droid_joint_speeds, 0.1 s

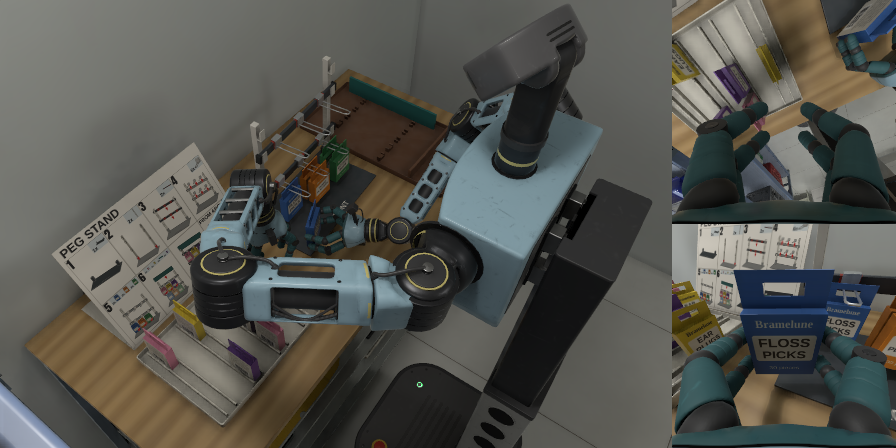R joints 43 30 -111 86 120 58 39, 482 -45 880, 89 40 -21, 41 -91 -1, 65, tips 19 -40 131, 19 41 131, -19 41 131, -19 -40 131. L joints 94 41 -112 101 -84 69 -59, 449 144 1009, -8 -8 -99, -44 -89 10, 33, tips 19 25 131, 19 -24 131, -19 -24 131, -19 25 131. Torso joints 835. Base. Camera -84 669 2015, 36 -52 -77, -82 -58 0

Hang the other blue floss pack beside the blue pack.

[-0.13, -0.21, 0.23, -0.41, 0.35, 0.27, -0.02, 0.55, 0.000, 0.000, 0.000, 0.000, 0.000, 0.000, 0.000, 0.000, 0.000, 0.000, 0.000, 0.000, -0.14, 0.41, -0.24, -0.19, 0.00, 0.06, 0.10, 0.71, 0.000, 0.000, 0.000, 0.000, 0.000, 0.000, 0.000, 0.000, 0.000, 0.000, 0.000, 0.000, 0.003, 0.000, 0.000, 0.00]
